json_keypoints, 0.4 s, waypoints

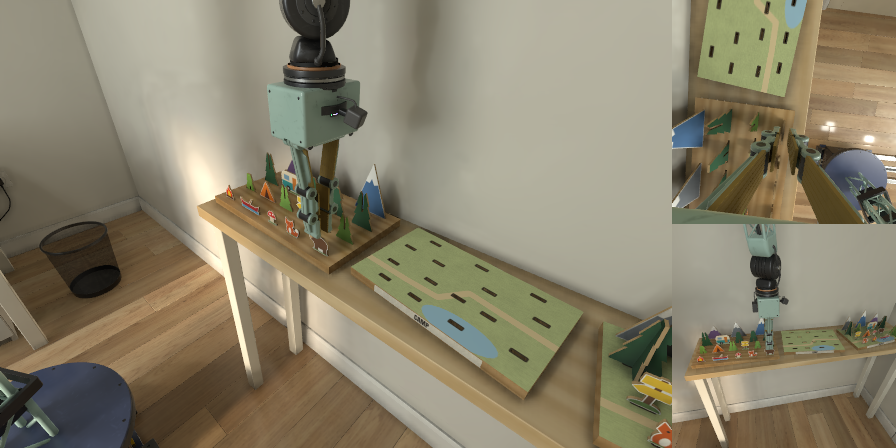R 701 278 849, 0 0 -100, -52 -86 0, 16. Camera 844 -232 1184, -18 82 -54, 98 21 0
{"arm": {"points": [701.3, 278.5, 969.4, 710.3, 293.4, 849.3, 691.7, 262.7, 849.5]}}

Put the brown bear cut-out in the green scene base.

{"arm": {"points": [702.5, 278.2, 931.4, 712.0, 293.7, 811.4, 693.5, 263.0, 811.4]}}
